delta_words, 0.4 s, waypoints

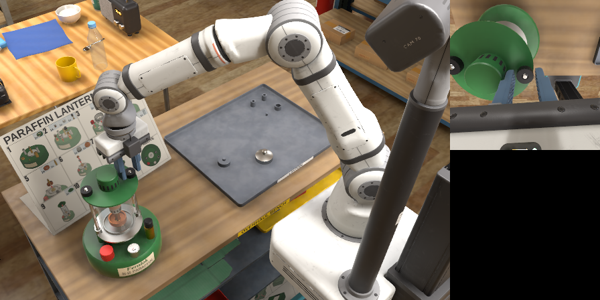R -223 802 769, 1 100 0, 72 -1 70, 30. Base. Camera 1074, 0 69 72, 100 0 0

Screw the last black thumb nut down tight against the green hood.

R right 0 ccw 29 B500500500
